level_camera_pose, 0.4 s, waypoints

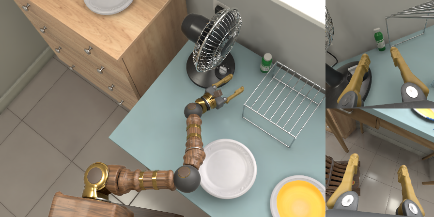R -109 1587 -113, 36 58 73, 89 1 -45, 100. L 99 1520 663, 80 15 58, 59 0 -81, 54. Camera 1611, -12 93 35, 99 12 0
R473897222536558573589501455100 L525880416580515558559500419054

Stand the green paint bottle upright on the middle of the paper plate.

L543883429580514559559500420054
